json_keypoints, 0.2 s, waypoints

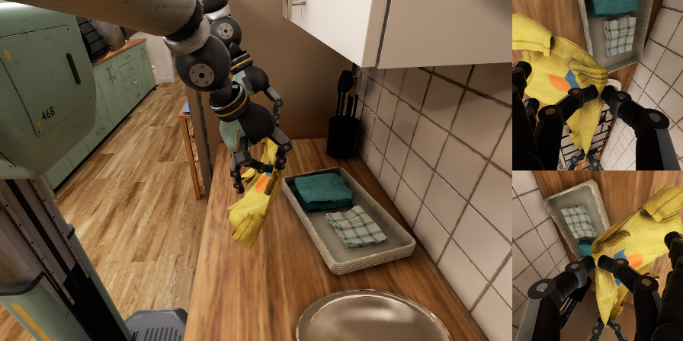R 558 -76 1238, 43 21 -88, -90 6 -43, 1, tips 0 -11 145, 23 78 145, 0 7 147, -23 89 140. L 565 124 1237, 41 -22 -88, 91 3 42, 0, tips 0 13 145, 23 -77 145, 0 -5 146, -23 -77 145. Base. Camera 523 -529 1524, 0 84 -55, 100 -3 -4
{"right": {"points": [506.2, -101.5, 1343.1, 566.8, -77.0, 1241.9, 548.2, -75.8, 1233.2], "thumb": [0.0, -11.4, 145.2], "index": [23.0, 78.0, 144.9], "middle": [0.0, 7.0, 146.7], "ring": [-23.0, 88.8, 140.2]}, "left": {"points": [515.6, 150.0, 1343.1, 574.3, 124.2, 1241.2, 555.9, 123.7, 1232.7], "thumb": [0.0, 12.6, 144.9], "index": [23.0, -77.4, 145.1], "middle": [0.0, -5.4, 146.4], "ring": [-23.0, -77.4, 145.1]}, "base": [0.0, 0.0, 0.000]}

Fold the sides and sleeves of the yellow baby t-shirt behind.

{"right": {"points": [479.6, -101.5, 1354.4, 542.6, -76.6, 1254.9, 524.8, -75.4, 1245.9], "thumb": [0.0, 1.7, 139.3], "index": [23.0, 77.9, 144.9], "middle": [0.0, -13.5, 136.2], "ring": [-23.0, 89.1, 139.9]}, "left": {"points": [488.7, 149.6, 1354.6, 550.1, 124.0, 1254.2, 532.2, 123.5, 1245.4], "thumb": [0.0, -2.0, 139.0], "middle": [0.0, 14.5, 135.9]}, "base": [0.8, 0.0, 0.000]}
